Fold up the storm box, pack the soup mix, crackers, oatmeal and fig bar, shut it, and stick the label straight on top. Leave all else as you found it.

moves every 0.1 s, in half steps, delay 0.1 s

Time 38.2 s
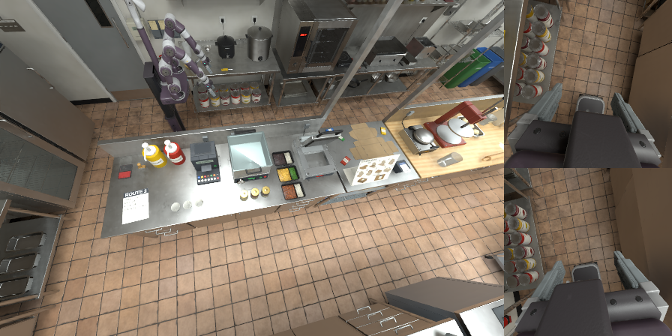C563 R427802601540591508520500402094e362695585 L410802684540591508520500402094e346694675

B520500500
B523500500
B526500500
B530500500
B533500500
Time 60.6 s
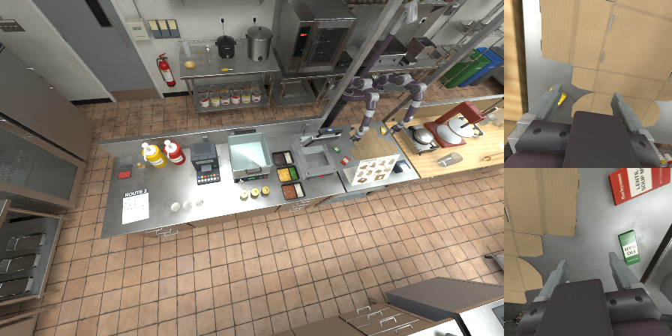C563 R789865509502600499415501448077e784751553 L905858539496600495403495476094e892742577

R637478542501524496500
R623480538501524496506
R602482533502524493500 L498498501
R581486525502524493505
R545492514501516496500
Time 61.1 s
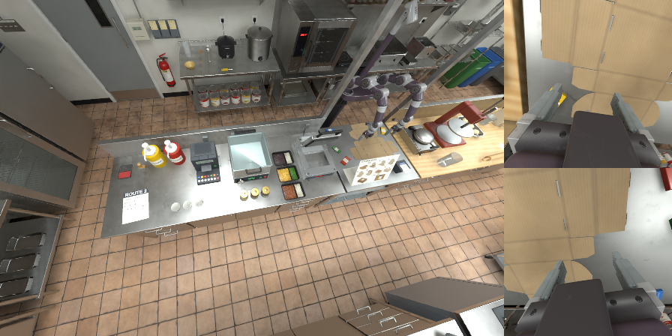C563 R825859520504600498405504469089e804746560 L905858539496600495403495476094e892742577

R515496506
hold
hold
hold
hold
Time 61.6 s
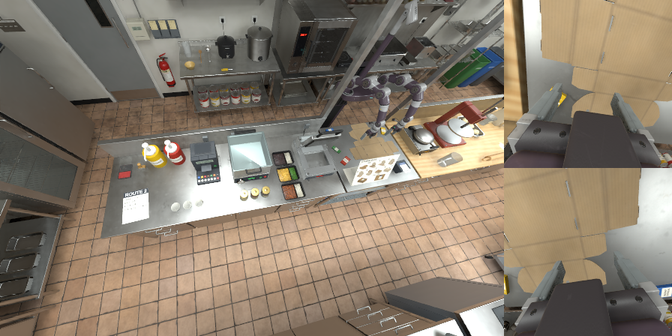C563 R831858521506600498403505476094e807746562 L905858539496600495403495476094e892742577

R498498501
hold
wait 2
R486520503 L505518509501500502500
R474542505502500499494 L512540515503500503483
R465562508504500499500 L520562521
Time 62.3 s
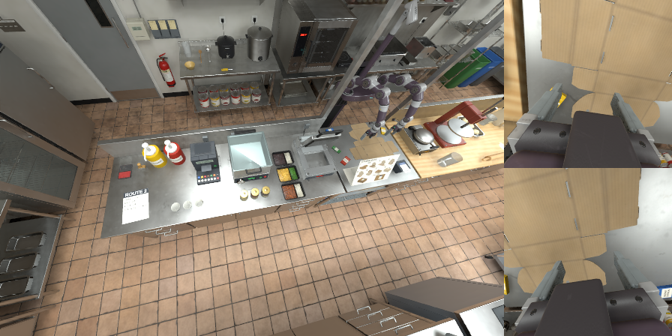C563 R830859521506600498403505476094e806747561 L905859539495600495403494476094e893743577

R463574509504500499494 L523572524503500501470
R465578508504500499500 L520576523503500501500
R468574507502500499494 L517572519503500501483
R480564505 L509564514
R492552503500500500494 L502552506
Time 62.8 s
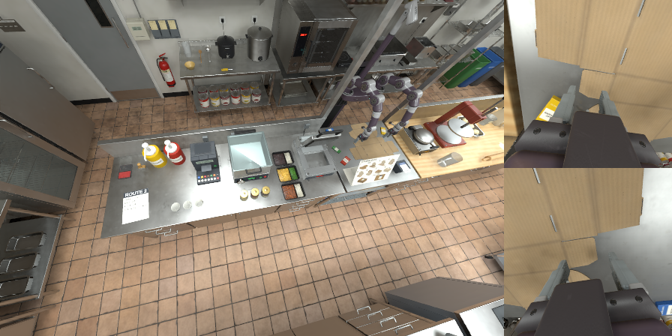C563 R822878523507600502403507476076e803762556 L911878544493600499403493476042e899759576

R499538503 L499538503
R499524503498500501494 L497524503
R497512503 L497512503
R498504501499500498494 L498502501
hold
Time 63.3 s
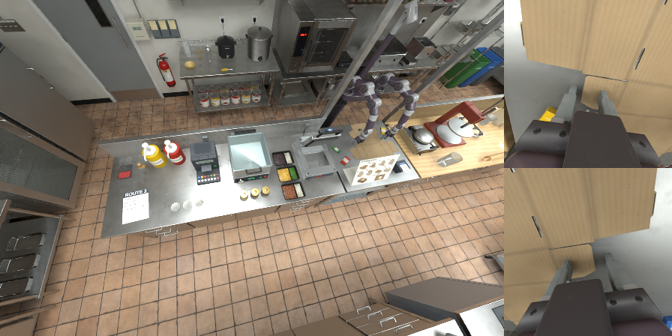C563 R821887523506600502403506476064e803770556 L911887545493600499403493476042e900768575

R501504502499500498494
hold
R501504502499500498494
R501504502501500497500
R503504503501500497496 L496502501
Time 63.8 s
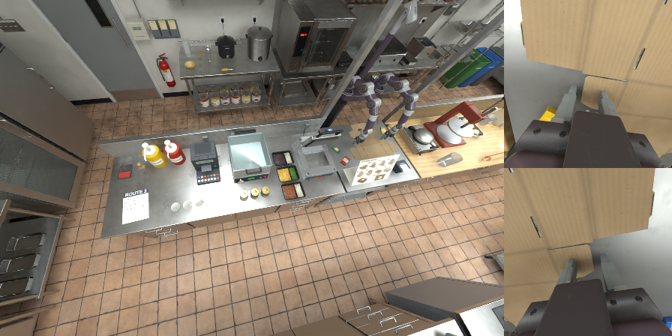C563 R821887523506600501403506476047e803770556 L911887545494600499403494476043e900768575

R510502505 L489502499
R519500506 L482502498
R522500507 L478500497
R515500506 L478500497
R500500506 L479500501
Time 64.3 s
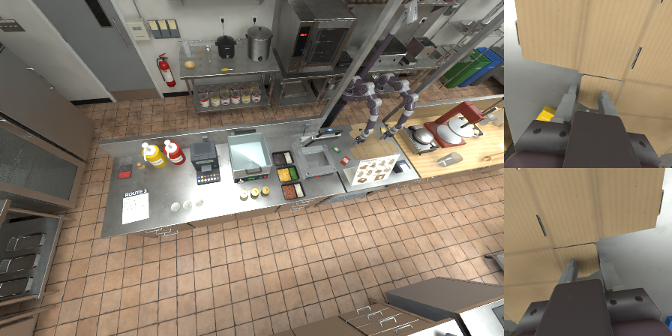C563 R824887524506600502403506476043e804771556 L909887544494600499403494476044e898768574

R489500510 L476500504
R474500517504500499500 L463500510501502504500
R461500522 L451500517
R451500530506502498500 L441500525504502505507
R445500536506502500500 L435500531506502504500
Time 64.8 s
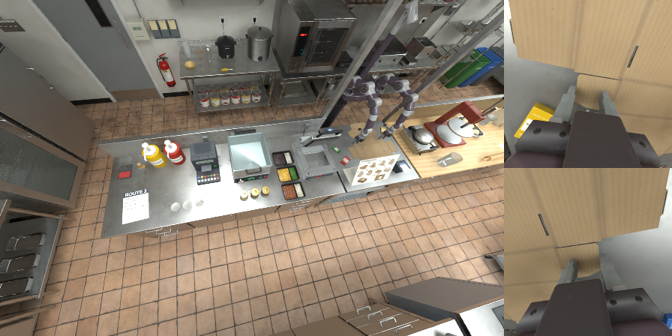C563 R820887526506600503403506476044e802769556 L904887546494600499403494477046e895766573

R440500542506502500500 L430500537508502506500
R440500548508502499500 L430500543508502506500
R442500554511502501500 L432500549508502506500
R446500557511500501500 L436500554510502505500
R449500566511500501500 L440500561510502505500
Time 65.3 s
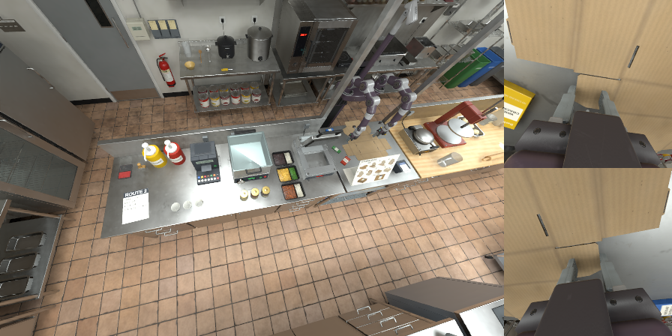C563 R805887536505600507403506478044e794764555 L889887554492600504403494478046e887763572

R454502569511502501500 L446500563511502507500
R461502571511502501500 L453502567510502505500
R467502571511500501500 L458502569512502504500
R473502575513500502500 L463502572512500504500
R476502578513500502500 L468502574512500504500
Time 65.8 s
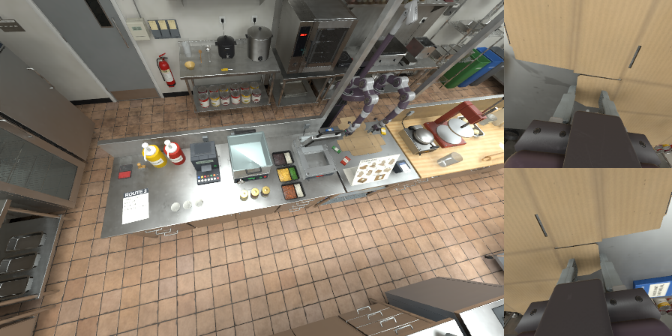C563 R794887551503599514403506478044e788761556 L878886569491599511402494479045e881760572

R480502577513500502500 L472502573513500506500
R484502575513500500500 L474502572512500504500
R487502566511500501500 L478502567510500505500
R492502556509500501500 L483502555508500506500
R494502549508500499500 L486502545
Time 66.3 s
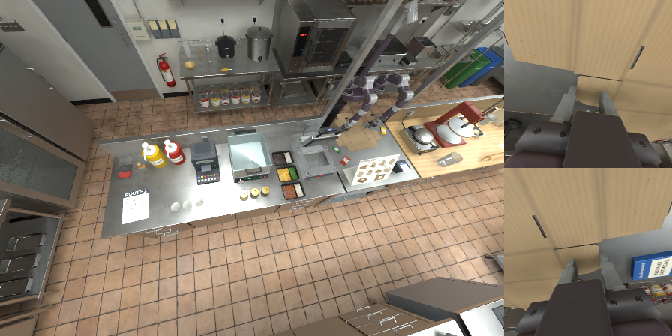C563 R788886567501598521403506478044e787760559 L873886585490598518402494479045e879760576

R496502537508500499500 L486502534508500504500
R500502523 L489504523
hold
R502502512
hold
